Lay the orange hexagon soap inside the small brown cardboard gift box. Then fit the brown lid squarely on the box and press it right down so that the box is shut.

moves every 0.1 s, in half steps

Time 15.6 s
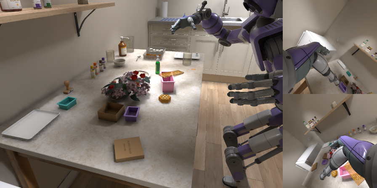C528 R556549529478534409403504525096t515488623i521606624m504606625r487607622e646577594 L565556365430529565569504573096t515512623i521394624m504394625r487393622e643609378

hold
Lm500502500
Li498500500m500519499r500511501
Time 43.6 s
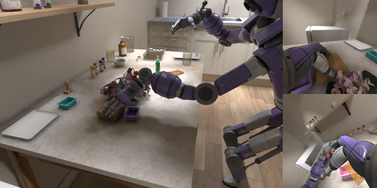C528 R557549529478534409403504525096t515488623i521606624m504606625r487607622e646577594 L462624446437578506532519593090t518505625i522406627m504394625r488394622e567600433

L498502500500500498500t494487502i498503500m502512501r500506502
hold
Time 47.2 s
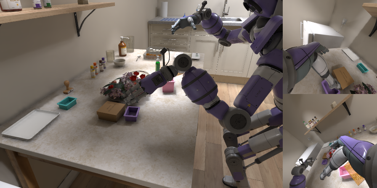C528 R556549529478534409403504525096t515488623i521606624m504606625r487607622e646577594 L490592427431561538549500587096t516520618i521388621m504385621r487385617e586612402

Li500495497
Li500496497
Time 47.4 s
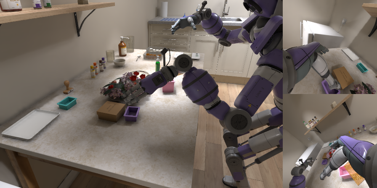C528 R556549529478534409403504525096t515488623i521606624m504606625r487607622e646577594 L490592427431561539549500587096t516521618i521387621m504385621r487385617e586612402

Li500496497
Li500496497
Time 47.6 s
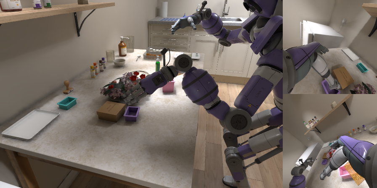C528 R556549529478534409403505525096t515488623i521606624m504606625r487607622e646577594 L490592427431561539549500587096t515521618i521387621m504385621r487384617e586612402

Li500496497
Li500496497
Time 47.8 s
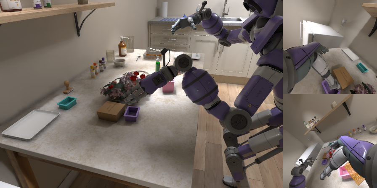C528 R556549529478534409403505525096t515488623i521606624m504606625r487607622e646577594 L490592427431561539549500587096t515521618i521387621m504385621r487384617e586612402

Li500496497
Li500496497
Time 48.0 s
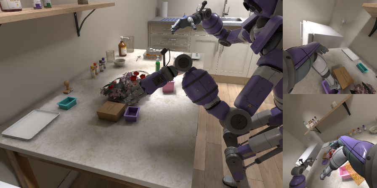C528 R556549529478534409403504525096t515488623i521606624m504606625r487607622e646577594 L490592427431561539549500587096t515521618i521387621m504385621r487384617e586612402

Li501496497
Li501496497
Li501496497
Li500496497
Li500497497
hold
hold
Li500496497
Li500496497
Li500496497
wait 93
Li500498498
hold
hold
hold
hold
hold
hold
hold
hold
hold
hold
hold
hold
hold
hold
hold
hold
hold
hold
hold
hold
hold
hold
hold
hold
hold
hold
hold
hold
hold
hold
hold
hold
hold
hold
hold
hold
hold
hold
hold
hold
done
